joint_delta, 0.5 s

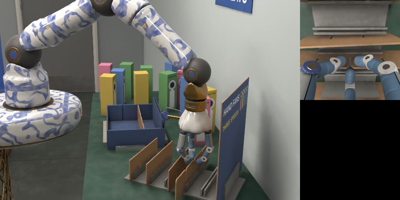R joints 27 54 -10 76 10 50 -62, 537 -302 77, 0 0 -100, 92 39 0, 18, tips 0 -17 147, 15 9 147, -15 9 147. Torso joints 580. Base. Camera 244 -1251 569, 17 94 -31, 98 -17 0

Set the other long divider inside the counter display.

R501503501500500496499488t500506500i495497500m505497500 B500500500
